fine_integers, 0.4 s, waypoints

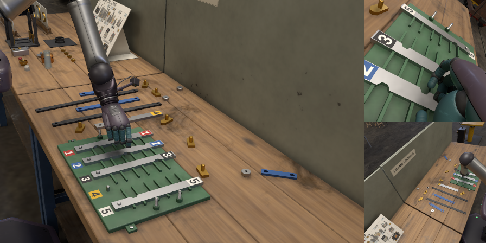R 419 -335 39, 8 -6 -99, -8 -99 6, 23, tips 16 20 107, 16 74 108, 6 43 74, -10 40 66, -22 39 60. Base. Camera -24 -1387 702, 47 76 -45, 86 -51 5
41935,-33516,3942,30760,-1254,1269,2330,1642,2019,10650,1642,7367,10769,643,4330,7413,-1032,4024,6577,-2161,3924,5958,0,0,0

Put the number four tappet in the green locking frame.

49233,-19957,5294,31216,-327,401,2414,1593,1996,10696,1619,7400,10741,645,4354,7374,-1042,4016,6526,-2081,3940,5908,-4,-2,1
